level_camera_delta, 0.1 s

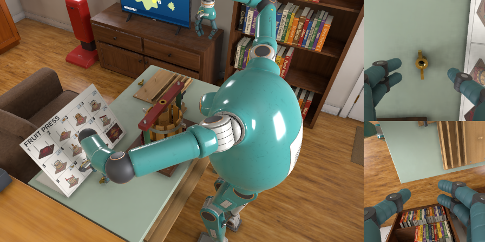R 119 762 1347, -1 100 0, -78 0 62, 38, tips 0 -28 145, 12 27 146, -12 26 146. L -345 1091 751, 2 100 -1, -81 2 59, 66, tips 0 42 145, 12 -41 147, -12 -41 147. Base. Camera 1129, 0 71 70, 100 0 0

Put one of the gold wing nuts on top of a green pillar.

R500500500500500500501t500500500i500500500m500500500 L502505499500491500501t500500500i500500500m500500500 B500500500
